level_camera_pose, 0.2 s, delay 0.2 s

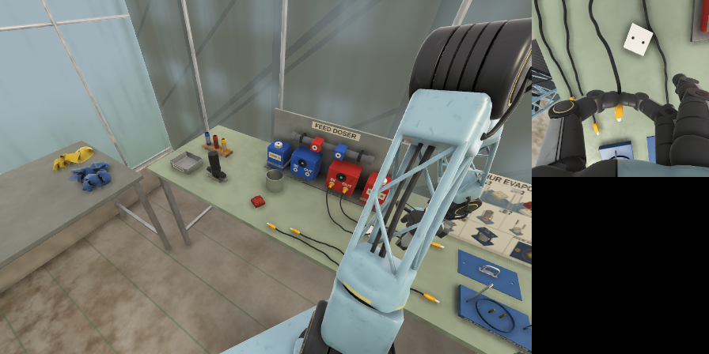R 512 735 492, -10 98 16, 71 -4 70, 0, tips 0 -13 157, 30 94 176, 0 6 161, -30 94 176. Base. Head -23 41. Camera 1704, 0 65 76, 100 0 0
R628684373490598516571496570000t500500500i500500500m500500500r500500500 B500500500 E500500

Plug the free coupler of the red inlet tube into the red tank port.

R630672393479583551589495545000t500522485m500466470r500500501
